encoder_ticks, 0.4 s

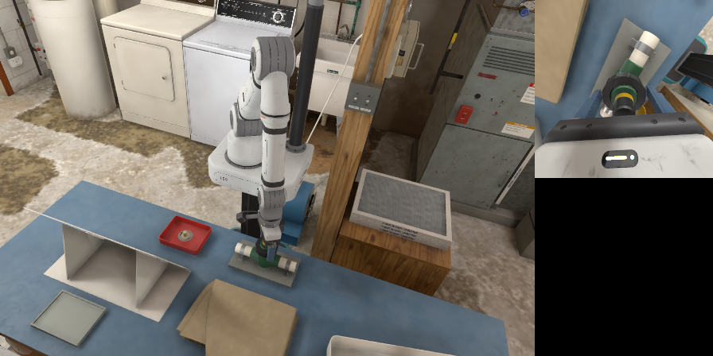R joints -34 33 137 1 10 90, 354 199 98, 1 1 -100, -83 -56 -1, 82. Torso joints 611. Base. Camera 1064 395 1013, -73 -22 -65, -35 94 7
1662,2420,3603,2054,2164,3067,82,611,0,0,2048

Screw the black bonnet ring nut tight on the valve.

1662,2419,3604,2052,2164,2507,82,611,0,0,2048
